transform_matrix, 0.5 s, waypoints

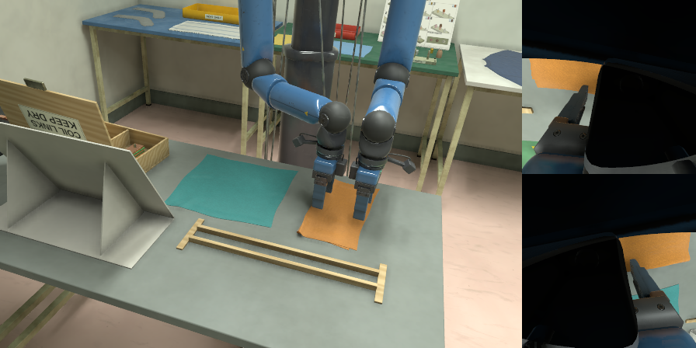R 389 -36 33, -1 -1 -100, 88 -47 0, 74. L 439 58 33, 0 1 -100, -88 47 1, 74. Base. Camera 1346 -312 672, -85 10 -51, 8 100 5
right matrix: 0.469 0.883 -0.007 0.389 0.883 -0.469 -0.008 -0.036 -0.010 -0.003 -1.000 0.033; gripper: 0.074
left matrix: -0.467 -0.884 -0.003 0.439 -0.884 0.467 0.006 0.058 -0.004 0.006 -1.000 0.033; gripper: 0.074
base: 0.000 0.000 0.000

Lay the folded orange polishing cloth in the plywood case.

right matrix: 0.468 0.884 -0.005 0.388 0.884 -0.468 -0.006 -0.035 -0.008 -0.002 -1.000 0.012
left matrix: -0.467 -0.884 -0.001 0.438 -0.884 0.467 0.005 0.058 -0.004 0.004 -1.000 0.013
